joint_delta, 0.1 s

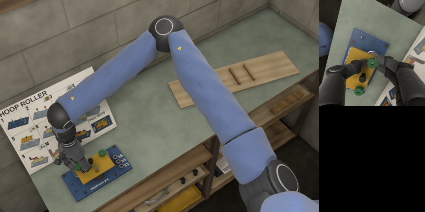R joints -53 122 38 105 -67 13 167, 702 -521 80, 0 0 -100, 81 -59 0, 25, tips 0 -25 176, 15 19 177, -15 27 179. Torso joints 562. Base. Camera 376 229 1407, 0 -62 -79, -100 2 -2

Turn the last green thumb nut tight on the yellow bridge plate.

R500503498499497502491501t500500499i500499500m500501500 B500500500
